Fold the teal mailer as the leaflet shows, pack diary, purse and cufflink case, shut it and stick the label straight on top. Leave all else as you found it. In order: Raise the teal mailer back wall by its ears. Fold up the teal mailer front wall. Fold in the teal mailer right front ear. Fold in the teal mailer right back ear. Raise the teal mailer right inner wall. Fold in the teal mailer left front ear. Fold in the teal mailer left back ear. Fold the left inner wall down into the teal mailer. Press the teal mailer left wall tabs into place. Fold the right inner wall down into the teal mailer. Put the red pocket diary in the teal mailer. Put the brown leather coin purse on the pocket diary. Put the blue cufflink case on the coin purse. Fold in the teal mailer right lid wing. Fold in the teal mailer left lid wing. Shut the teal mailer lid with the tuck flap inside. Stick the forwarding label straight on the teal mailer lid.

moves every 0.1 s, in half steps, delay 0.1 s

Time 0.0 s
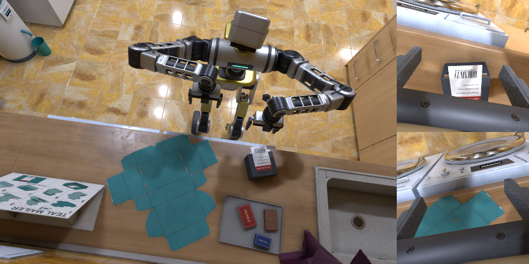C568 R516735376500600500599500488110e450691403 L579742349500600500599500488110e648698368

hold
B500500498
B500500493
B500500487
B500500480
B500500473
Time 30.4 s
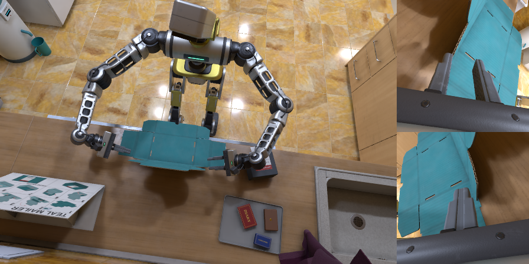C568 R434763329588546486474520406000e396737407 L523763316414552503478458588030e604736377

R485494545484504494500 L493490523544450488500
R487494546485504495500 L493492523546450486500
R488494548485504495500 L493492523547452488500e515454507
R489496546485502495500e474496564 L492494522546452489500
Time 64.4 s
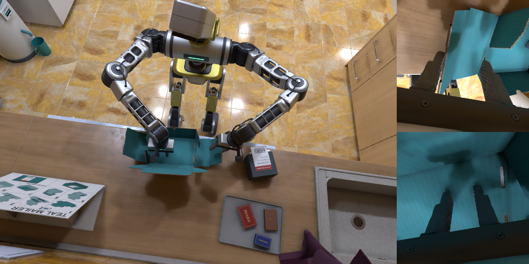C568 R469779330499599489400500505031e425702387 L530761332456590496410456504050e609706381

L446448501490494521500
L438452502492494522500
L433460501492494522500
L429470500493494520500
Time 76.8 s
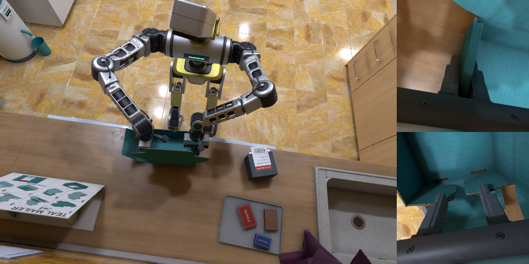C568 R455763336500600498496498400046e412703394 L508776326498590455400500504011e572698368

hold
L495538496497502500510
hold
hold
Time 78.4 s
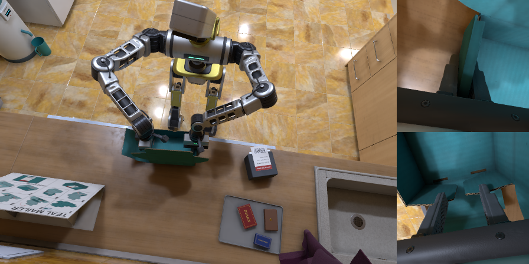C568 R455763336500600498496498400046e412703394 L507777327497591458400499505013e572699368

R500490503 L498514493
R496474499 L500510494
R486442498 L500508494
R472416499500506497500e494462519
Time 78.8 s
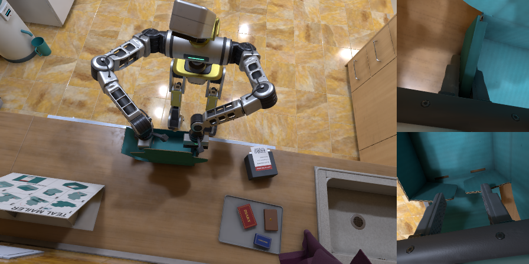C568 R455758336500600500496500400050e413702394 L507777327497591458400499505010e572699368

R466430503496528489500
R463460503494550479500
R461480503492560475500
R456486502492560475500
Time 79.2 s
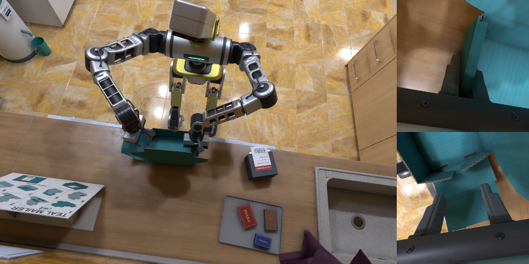C568 R448745337510599495471498404050e407697400 L507777327497591458400499505010e572699368

R452490501492560475500
R447496497492560475500
R441504495495558475500
R438510492496558473500e460520550
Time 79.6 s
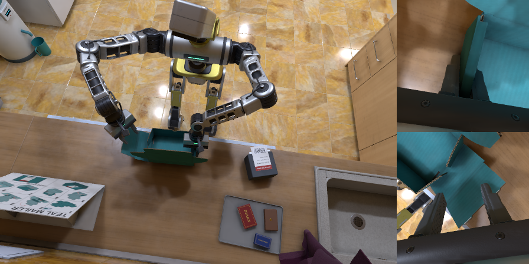C568 R437743337523596481432502427050e396700411 L507777327497591458400499505010e572699368

R438516486495558472500e464522548
R439522482496558471500e468528544
R442530482498556469500e472530539
R446532480498556469500
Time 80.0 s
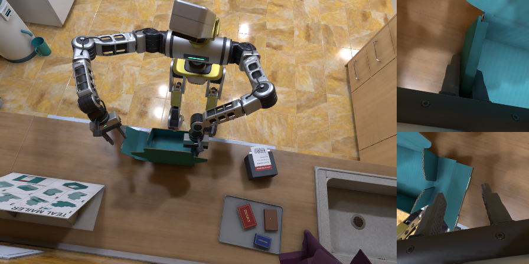C568 R424747335532589467409518463050e388705421 L507777327497591458400500505010e572699368

R454534480496556471500
R464540480496554471500
R485562487498538469500
R509578492499520467500
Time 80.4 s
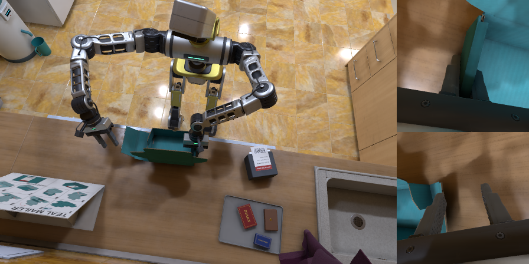C568 R415755331535580451408539499050e384711428 L507777327497591458400500505010e572699368

R538560496499508473500
R562524495498502477500
R574492497498500480500
R572478499500498482500
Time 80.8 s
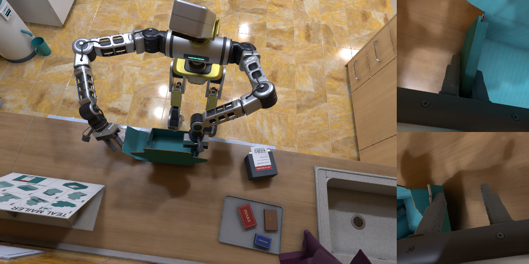C568 R424764330546571447418557504050e383717429 L507777327498591458400500505010e572699368

R579476499500496482500e506490487
R570470494499500483500
R569476496499500486500
R569484496499498492500
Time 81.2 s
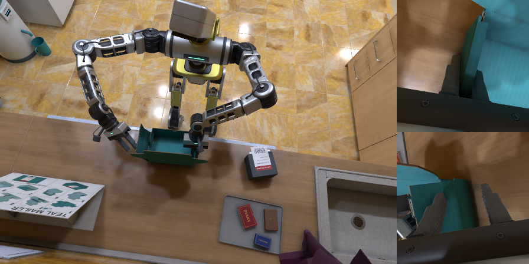C568 R440758329556564447426567504050e384716426 L507777327498591458400500505010e572699368

R558496497500498494500
R547504498500500497500
R540514500
R535520499
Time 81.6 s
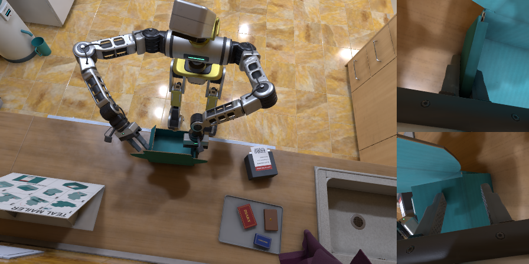C568 R451757329558562447428570503050e386714422 L507777327497591458400500505010e572699368

R528520498
R520518498
R511514499
hold
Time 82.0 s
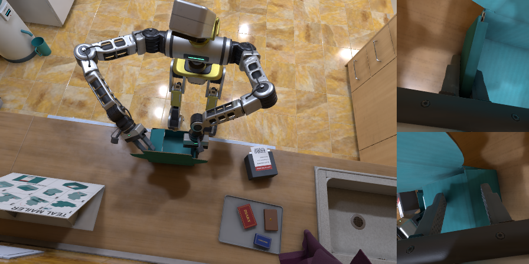C568 R456761329558562447429570503050e388714419 L507777327498591458400500505010e572699368

hold
hold
R506506500501498517500
R508508499503498534500
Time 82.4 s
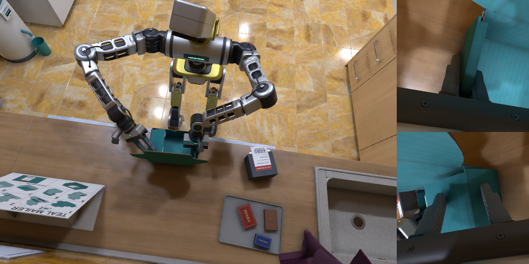C568 R457761329557562447428569503051e388714418 L507777327498591458400500505010e572699368

R508510499502500541500e533438470
R506514500502500541500e539438470
R501516498502500541500e539452470
R500520500503500542500e534474469
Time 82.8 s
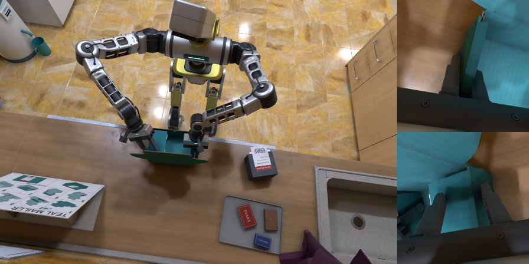C568 R458763329538577448411546503050e394702413 L507777327498591458400500505010e572699368

R498522499502500541500e537480466
R497526497503500539500
R493532499506500536500
R487540500507502532500e533498468
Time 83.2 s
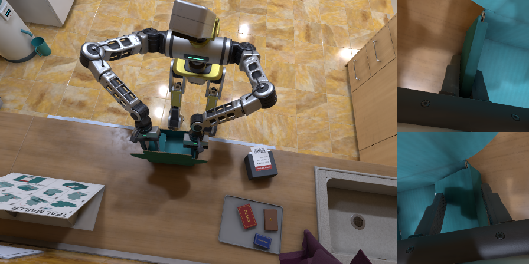C568 R458767329514585449402518504050e402697406 L507777327498591458400500505010e572699368

R483544499508500525500e519518472
R482544500509500521500e515520476
R486528498507500514500
R493512499
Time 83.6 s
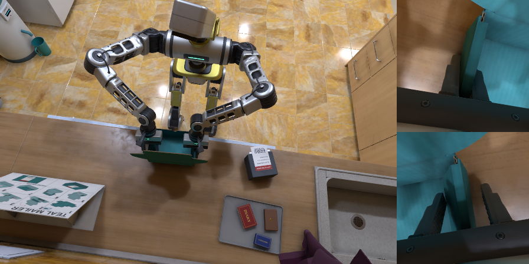C568 R456775329499589454400501504051e407699400 L507777327498591458400500505010e572699368

hold
hold
hold
R498502499500500500460
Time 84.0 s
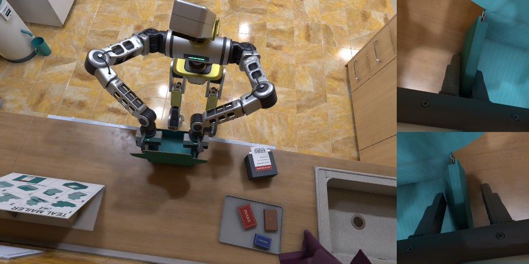C568 R455775329498589455400500504051e407699399 L507777327498591458400500505010e572699368

R498502499500500500460
R498500499500500500472
hold
hold
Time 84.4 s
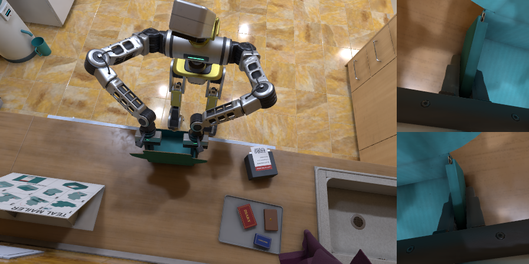C568 R454775329498589455400500505010e407699399 L507777327498591458400500505010e572699368

R504498498
hold
R506496500
R504502501
R504514501
R504526501
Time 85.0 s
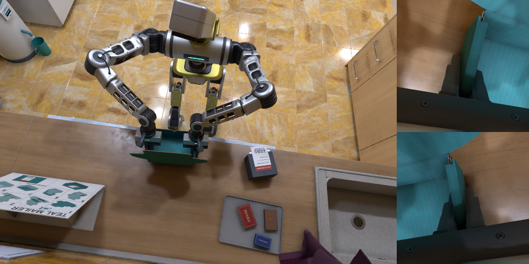C568 R454775329497589454400500505010e408699399 L507777327498591458400500505010e572699368

R504538501
R504542501
hold
hold
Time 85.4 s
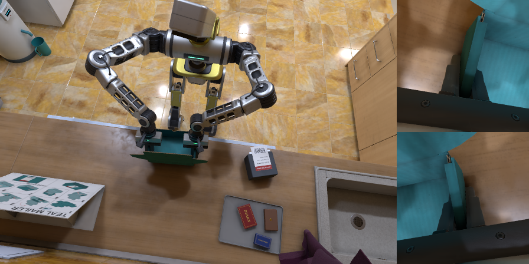C568 R455776328497589454400500506010e408700399 L507777327498591458400500504010e572699368

hold
hold
R503534500498498499503
R503534500
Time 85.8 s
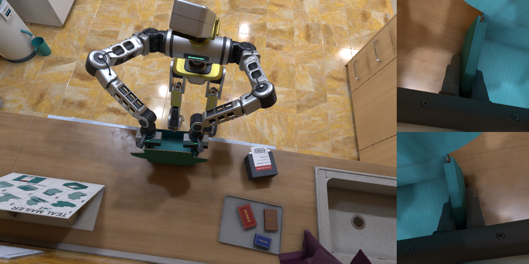C568 R455777329497589455400500506011e408700399 L507777327498591458400500504010e572699368

R501532498497498500500
hold
R500530497
hold
hold
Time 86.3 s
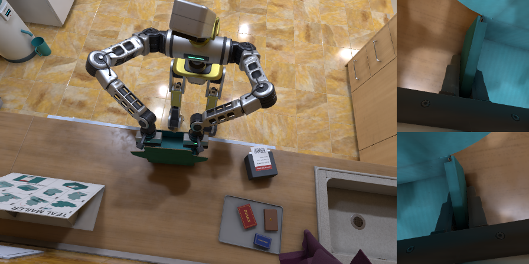C568 R455777329499591458400501505014e408700398 L507777327498591458400500504010e572699368

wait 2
R500516497493500502495 L501506493
R503504497 L505502491
R524500494492502501500 L521502484492504501500
R543500492492506501500 L542502475492506501500
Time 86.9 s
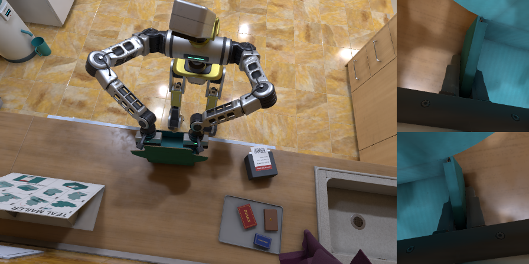C568 R455777329498591458400500505010e408700398 L507777327498591458400500505010e572699368

R555504491493506499500 L552504473494508500500
R553504493496506499500e539494476 L550506475496508499500
R544506495496504499500e537494479 L539506478496506499500
R535506496494502500500 L530506483497504500500
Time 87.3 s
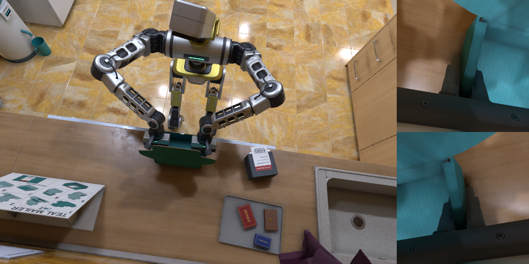C568 R464777328495590457401500511010e415699393 L517776323495590456401500510010e582699370

R521506497496500499500 L518508489
hold
hold
R506506500494498500525 L502506494496500499526
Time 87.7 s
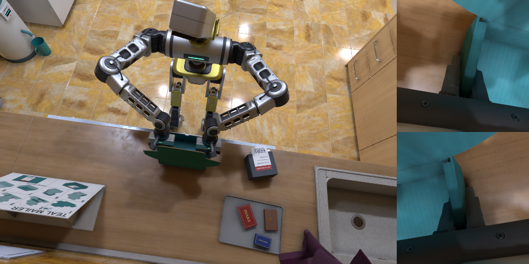C568 R468777327494590457401500513010e419699391 L520776321494590456401499512010e585699371

hold
hold
hold
hold
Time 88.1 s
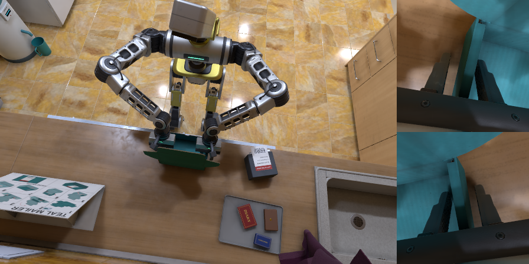C568 R469776327495590456401500512035e419699391 L521776321494589456401500512036e585699371

hold
R504464495 L501450496e504472514
R507422495 L508396497500498500500e514450527
R498400499497494500500 L531376503500496500500e537448540
R487406510500484497500 L564398508500492500500e557464544
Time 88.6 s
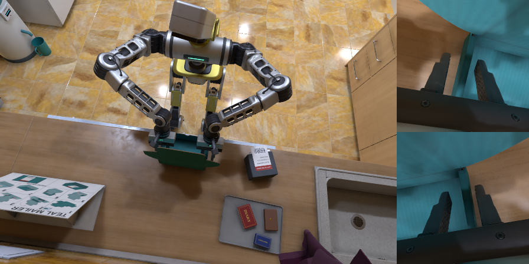C568 R470766327495589455401500511035e419695393 L522762321495590456401500512036e586694374

R476418516502466494500 L598436499503488500500e575486545
R468430525505452494500 L618466482503484500500e574504542
R459438533505446494500 L610488444503478500500e544516519
R453442536504446493500 L590496413504476498500e502518491
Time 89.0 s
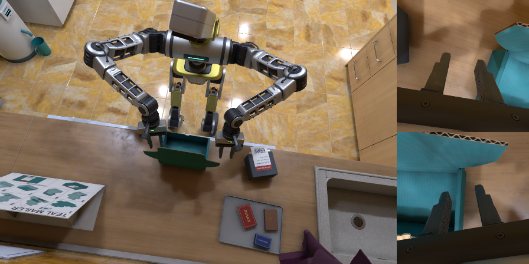C568 R464749331510590458401504484035e408691403 L543749318499590457400500501036e601690383

R458456530505456494500 L558502413506480500500e478514476
R472472521504470495500 L534504432503486500500
R487486510501484498500 L515502460500492500500
R495498503
